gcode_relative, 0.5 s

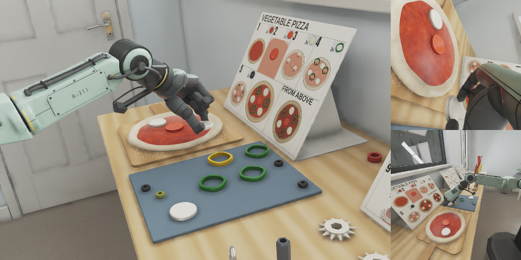R 686 -69 928, 38 -44 -81, 75 66 -1, 23, tips 23 26 129, 23 84 131, 8 52 81, -13 50 71. Base. Camera 103 -758 1299, 57 72 -39, 75 -66 -12

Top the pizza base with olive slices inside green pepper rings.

G91 G1 X61.7 Y88.4 Z-15.4 A-0.2 B-0.4 C11.1 S19.3
